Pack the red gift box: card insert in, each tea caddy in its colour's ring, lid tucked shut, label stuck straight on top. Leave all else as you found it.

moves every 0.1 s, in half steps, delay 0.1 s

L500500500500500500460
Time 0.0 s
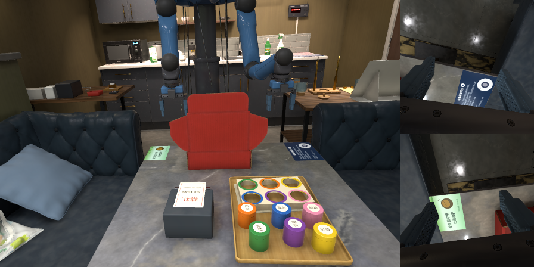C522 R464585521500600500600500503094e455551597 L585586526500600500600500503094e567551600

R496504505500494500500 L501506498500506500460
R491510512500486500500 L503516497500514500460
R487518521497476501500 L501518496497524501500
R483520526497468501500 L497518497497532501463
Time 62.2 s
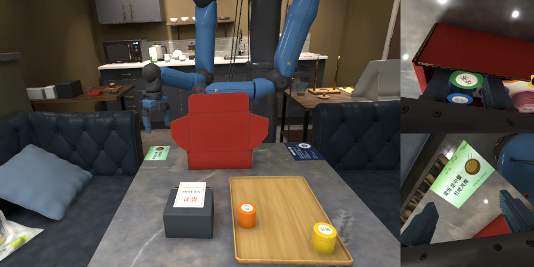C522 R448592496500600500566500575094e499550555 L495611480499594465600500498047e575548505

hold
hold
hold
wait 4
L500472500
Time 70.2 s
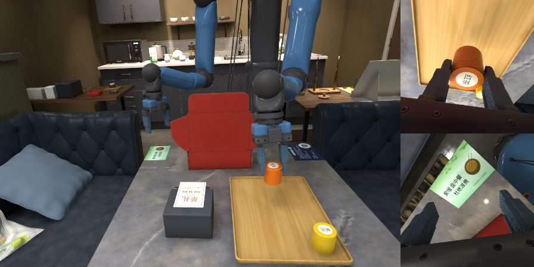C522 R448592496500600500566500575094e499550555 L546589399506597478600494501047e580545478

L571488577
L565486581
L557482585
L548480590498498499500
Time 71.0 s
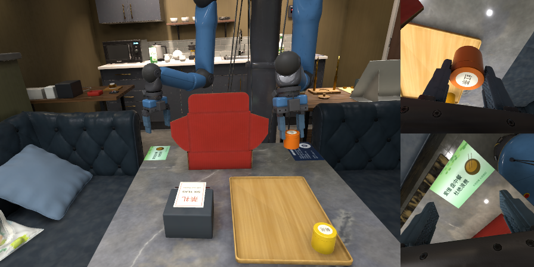C522 R448592496500600500566500575094e499550555 L569581437507597477600493501047e601550514

L493494598500502500500
L475500596501502503500
L446508578503502503500
L421516559505504504500
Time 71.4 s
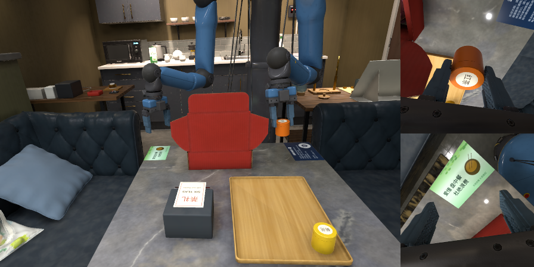C522 R448592496500600500566500575094e499550555 L566580459506597476600494501047e615546526

L406514542505504504500
L398510535502504505500
L394504534500502506500
L396500534500502506500
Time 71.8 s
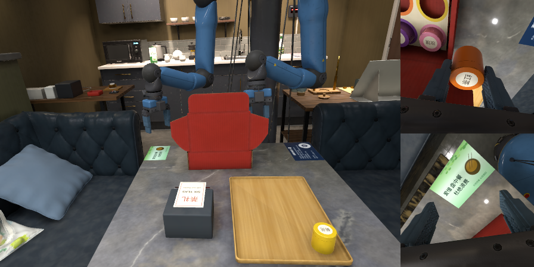C522 R448592496500600500566500575094e499550555 L548582467503597478600496498047e615548515

L398500535
L399502533500500504500
L401510532498500506500
L410520531
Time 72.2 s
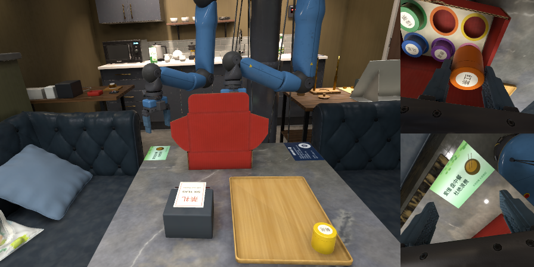C522 R448592496500600500566500575094e499550555 L526583475500597477600499497047e600551507

L437530523
L465534512500498500500
L485522505
hold
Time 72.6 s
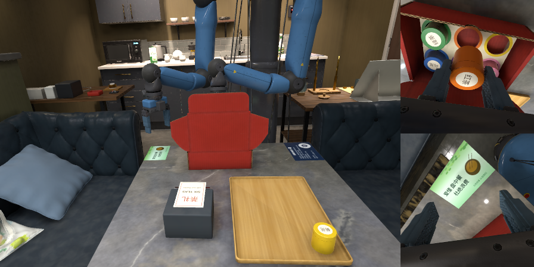C522 R448592496500600500566500575094e499550555 L512589480500597476600500498047e590550505

hold
hold
L500522500
L500544500
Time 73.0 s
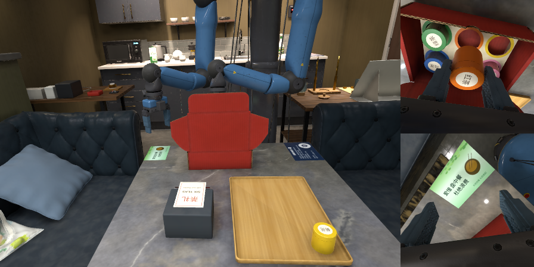C522 R448592496500600500566500575094e499550555 L512590480499597476600500498047e589550505

L501554498
L501554498500502500500
L500542500
L499528502
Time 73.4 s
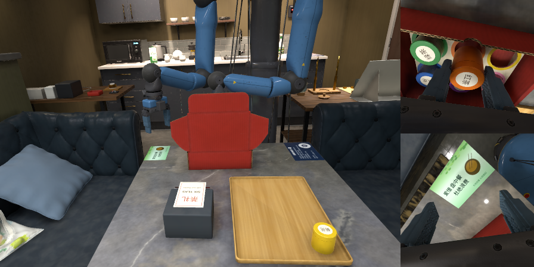C522 R448592496500600500566500575094e499550555 L512602480500597476600500497047e591551505

L499522502
L500522500
L500524500
L500526500
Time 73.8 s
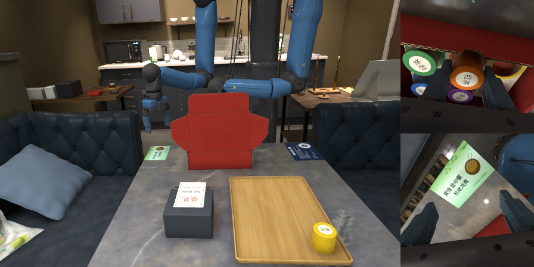C522 R448592496500600500566500575094e499550555 L512607480500597476600500497047e591551505

L500518500
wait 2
L500498500500500500510
L500498500500500500505
hold
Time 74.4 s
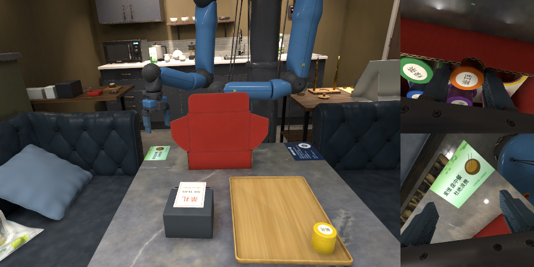C522 R448592496500600500566500575094e499550555 L512611480500597476600500497047e591551505

hold
hold
hold
L500472500
L502442501
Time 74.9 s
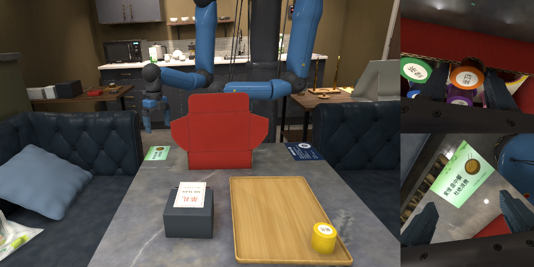C522 R448592496500600500566500575094e499550555 L512611480499597476600500497052e591551505

L505420498502500501500
L516412493504502500500
L548430482506504500500
L578456471506504500500
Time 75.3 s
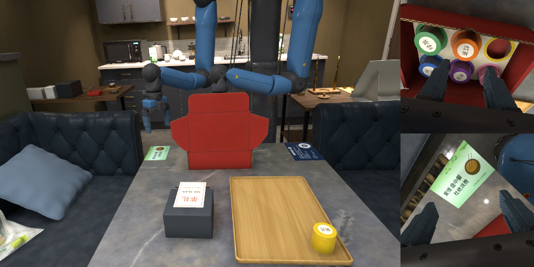C522 R448592496500600500566500575094e499550555 L514592479498598478600501496052e592551505

L596478465504504500500
L600492464
L602496465
L602496465
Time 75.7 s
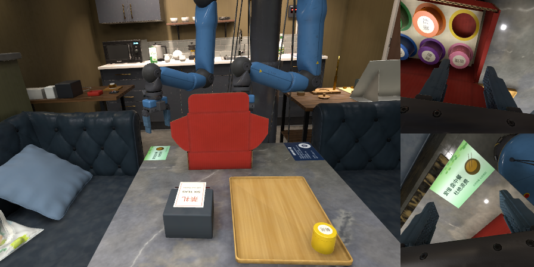C522 R448592496500600500566500575094e499550555 L535588471497598481600501494052e607550510

L601492467497498497500
L601488467495496496500
L599484462495496496500
L593482450493494495500
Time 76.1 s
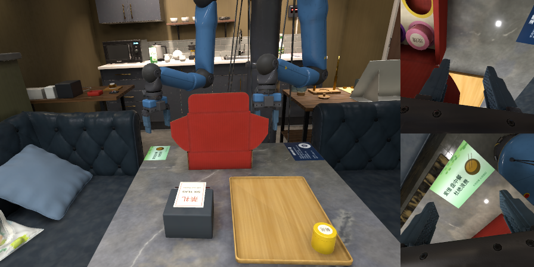C522 R448592496500600500566500575094e499550555 L555586464499598480600500495052e619546522

L573486430491494494500
L548492411493496495500
L525502398495498496500
L506510391
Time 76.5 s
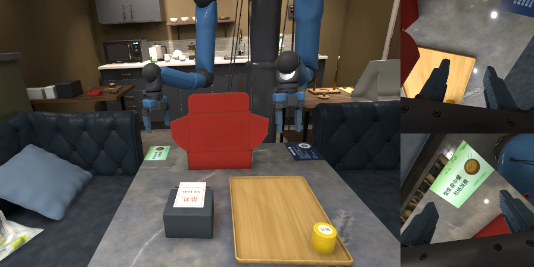C522 R448592496500600500566500575094e499550555 L571583447502597475600498499052e611546529

L498514392
L495516393
L494518395500502500500
L493520396502502501500
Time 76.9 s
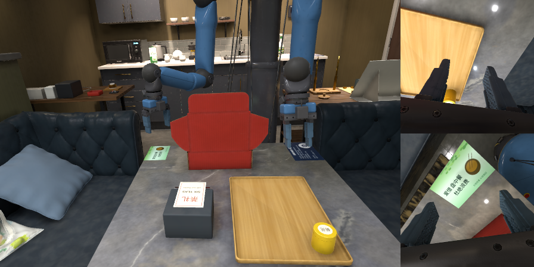C522 R448592496500600500566500575094e499550555 L571586423503597475600497499052e599550512

L494518395504502501500
L494516395503502503500
L494510395503502503500
L494502395
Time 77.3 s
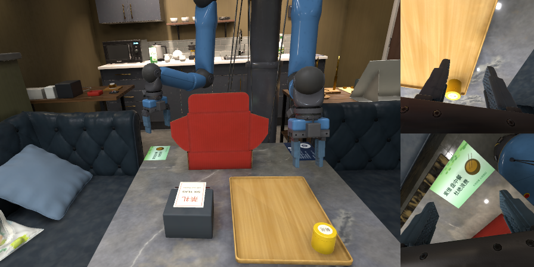C522 R448592496500600500566500575094e499550556 L569590400501598478600499497052e592549490

L492496396499500502500
L489496397
L487500396497502501500
L488510405496502500500
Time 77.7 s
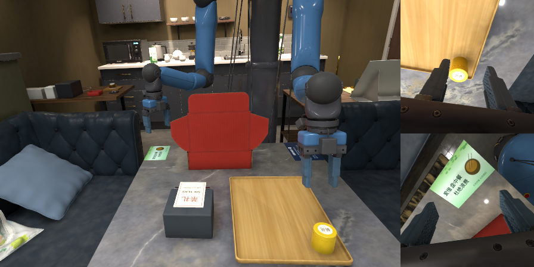C522 R448592496500600500566500575094e499550555 L567590376500598479600500496052e587542468

L491524434496500500500
L495532464496500500500
L498522484
hold
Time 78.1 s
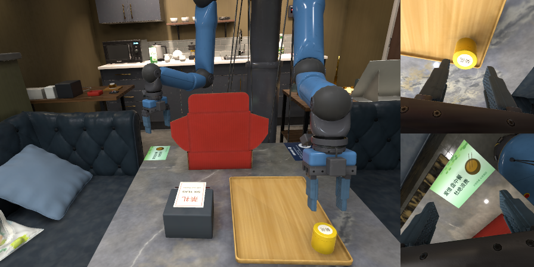C522 R448592496500600500566500575094e499550555 L565595363499597477600500496052e584534455

hold
hold
L498518493500498500512
L496534483
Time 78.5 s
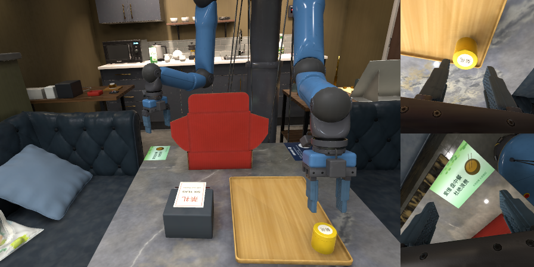C522 R448592496500600500566500575094e499550555 L565596363499597476600500496052e584534455

L496542483
L496546488
L498546493
L499540497
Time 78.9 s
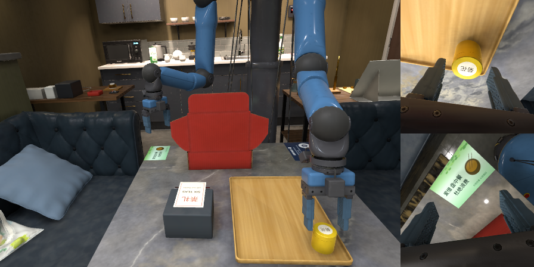C522 R448592496500600500566500575094e499550555 L564605360499597476600500497064e583530450

L500524500
hold
hold
hold
L500500500500500500480
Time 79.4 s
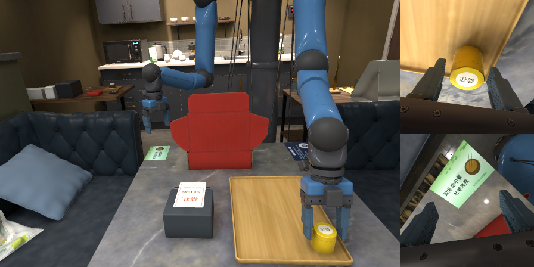C522 R448592496500600500566500575094e499550555 L564611359499597476600500497064e582528447

hold
L500498500
hold
hold
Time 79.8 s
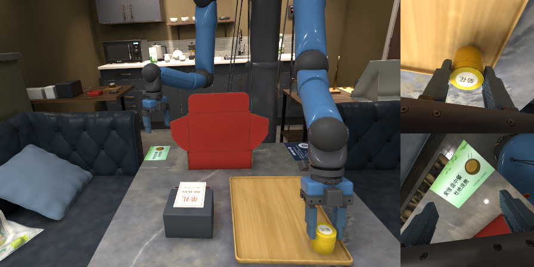C522 R448592496500600500566500575094e499550555 L564611359499597476600500497048e582528447

hold
L500500500500500500496
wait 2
L500472500
L500446504
L500432522
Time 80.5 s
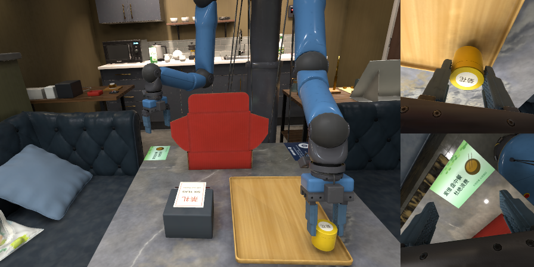C522 R448592496500600500566500575094e499550555 L564608359499597476600500497047e583529448

L500432543503500499500
L500450571506498496500
L499472594508498497500
L499486605507498498500
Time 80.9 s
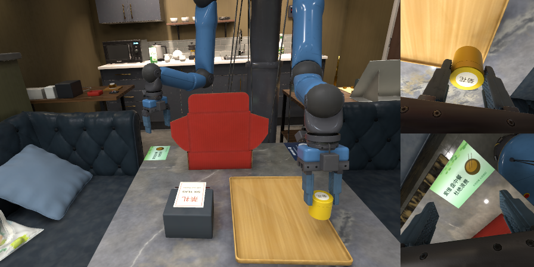C522 R448592496500600500566500575094e499550555 L564595368501597478600499497047e584537459

L499492605507498498500
L499492605
L498488604500500500500
L500484603496500500500
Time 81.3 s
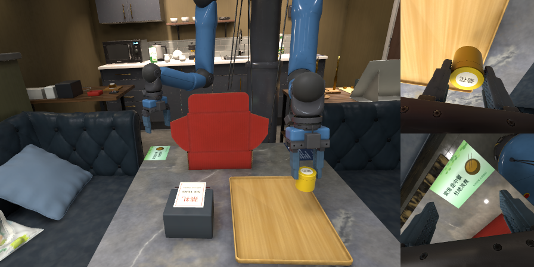C522 R448592496500600500566500575094e499550555 L564591394502598481600498498047e587546478

L501480601494500500500
L504478600492500499500
L509476598492500499500
L513476598494498500500
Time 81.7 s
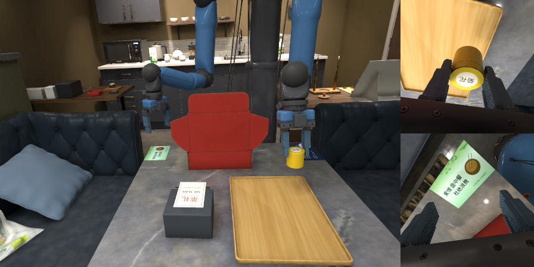C522 R448592496500600500566500575094e499550555 L565587414502597476600498498047e594550499

L515478598496498499500
L516480601499498497500
L512480601501498496500
L504482600503500497500
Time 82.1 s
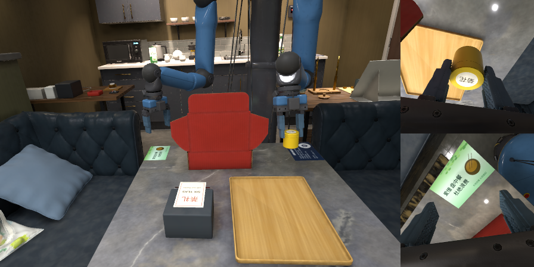C522 R448592496500600500566500575094e499550555 L569581439504596472600496500047e604549519

L493486600506500500500
L466496592507502503500
L439504579511504504500
L419510563510506506500
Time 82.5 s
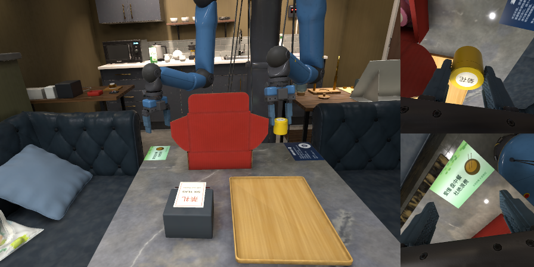C522 R448592496500600500566500575094e499550555 L564579460503597476600497499047e617546527

L407512550509506506500
L403512545505504504500
L403514545500502504500
L409520546497500503500
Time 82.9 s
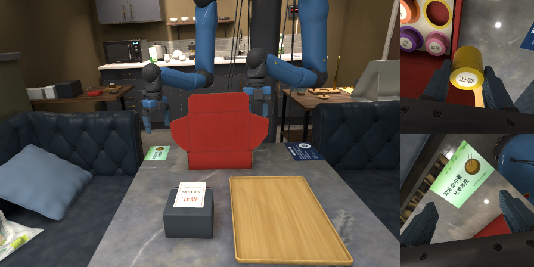C522 R448592496500600500566500575094e499550555 L545581472499598480600500496047e616548515

L417526541495498502500
L441534529496498500500
L468538515496496500500
L487524506
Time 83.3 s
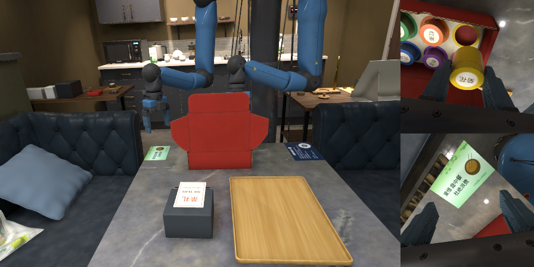C522 R448592496500600500566500575094e499550555 L530588479499597476600500497047e607550508

hold
L500500500
hold
L497504501
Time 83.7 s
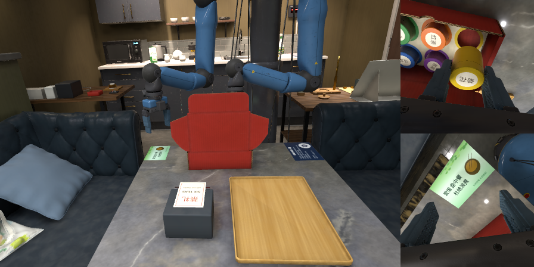C522 R448592496500600500566500575094e499550555 L529590480499597475600501498047e606550508

L497522501501500498500
L497542501
L500552500
L500552500
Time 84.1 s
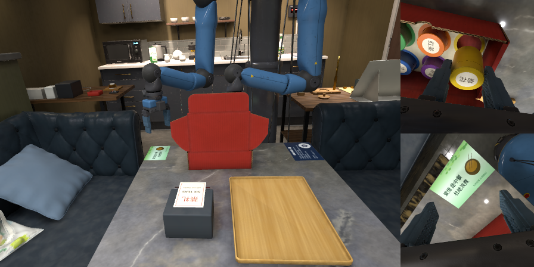C522 R448592496500600500566500575094e499550555 L528596480500597476600499498047e606550508

L500542500
L502528501
L500522500
L500522500
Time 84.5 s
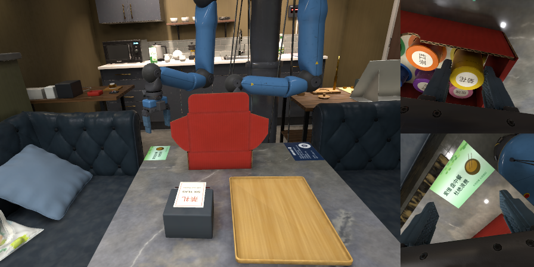C522 R448592496500600500566500575094e499550555 L529605480500597476600500498047e607550508

L500524500
L500526500
L500516500
L499504502
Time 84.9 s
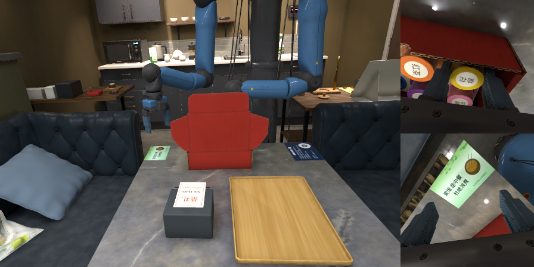C522 R448592496500600500566500575094e499550555 L529610480500597476600500498047e607550508

hold
L500500500
L500500500500500500510
L500500500500500500505
hold
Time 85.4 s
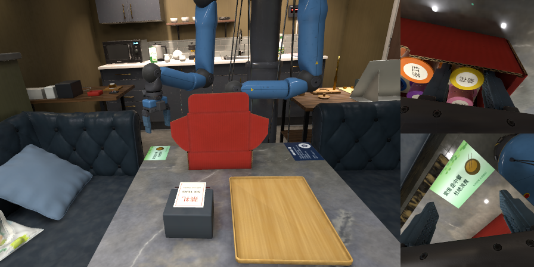C522 R448592496500600500566500575094e499550555 L529611480500597476600500498047e607550508

hold
hold
hold
hold
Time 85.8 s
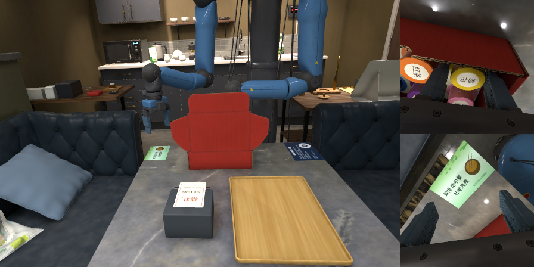C522 R448592496500600500566500575094e499550555 L529611480500597476600500498052e607550508

hold
L500472500
L500446500500502500500
L501430498500504500500
L499426491500508500500
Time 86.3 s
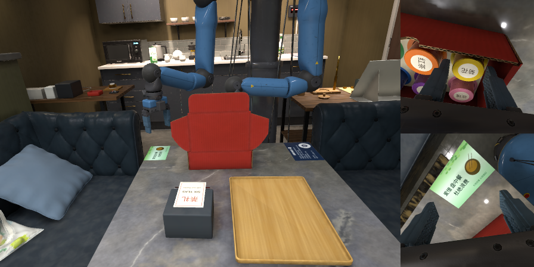C522 R448592496500600500566500575094e499550555 L528605480499597476600500497052e608550508

L495440474498520499500
L492458460497528501500
L494472461497524501500
L494482472498518499500
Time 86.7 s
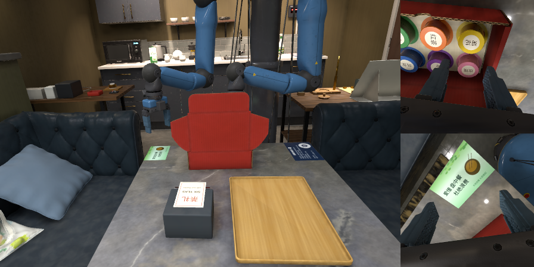C522 R448592496500600500566500575094e499550555 L528593476497597475599500487052e606550508

L495490485
L498496495500502500500
hold
hold
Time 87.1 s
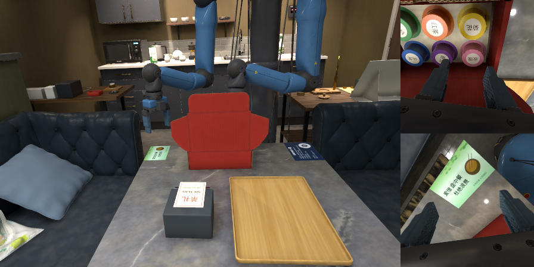C522 R448592496500600500566500575094e499550555 L527589471494597475597500476052e605550508

B499499500
B497497504
B492492512
B486486521
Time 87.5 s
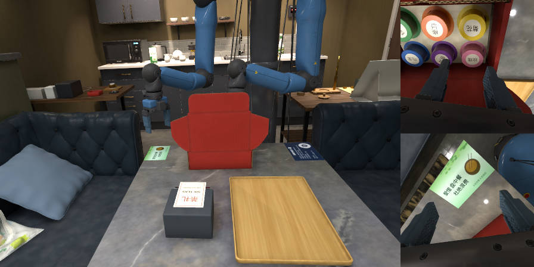C522 R448592496500600500565500576094e499550556 L527589471494597476597500476052e605550509

B480480529
B476475536
B472470541
B470467545
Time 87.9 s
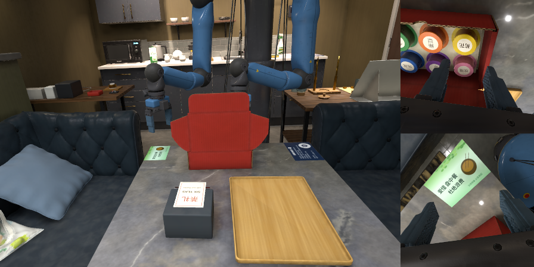C522 R451592498500600500557500582094e495550562 L532589481496597475599500486052e605550524

B468466549
B468465551
B468465550
B469466548
